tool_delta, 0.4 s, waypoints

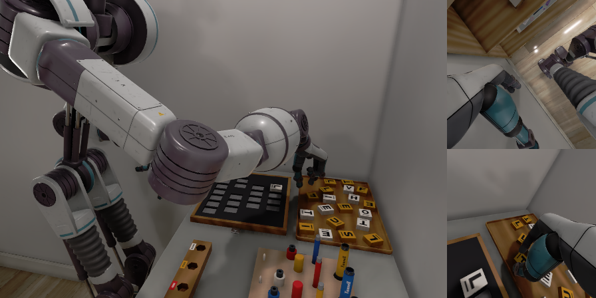R 279 486 956, -5 99 9, 92 1 39, 13, tips 22 35 153, 23 81 155, 9 54 93. L -291 606 1173, -73 63 27, -62 -78 12, 119, tips 21 14 152, 30 -130 154, 6 -130 154. Base. Camera 1374, 0 36 93, 100 -1 0

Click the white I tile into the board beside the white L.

R459542499492501560501t500499500i500500500m500500500 L500500500t500500500m500500500 B500500500
